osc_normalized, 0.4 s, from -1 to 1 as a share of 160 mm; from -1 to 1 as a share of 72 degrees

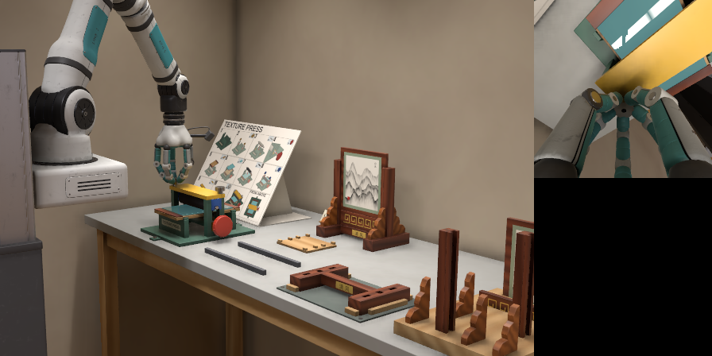R 456 251 143, 0 1 -100, -100 -1 0, 19, tips 0 -15 147, 16 -5 146, 11 16 147, -11 15 147, -16 -5 147. Base. Camera -465 -1582 494, 55 82 -17, 83 -56 0

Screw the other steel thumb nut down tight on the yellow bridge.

[-0.002, -0.009, -0.001, -0.003, 0.001, -0.634, 0.94, 0.000, 0.000, 0.000, 0.000, 0.000, 0.000, 0.000, 0.000, 0.000, 0.000, 0.000, 0.000, 0.000, 0.000, 0.000, 0.000, 0.000, 0.000]
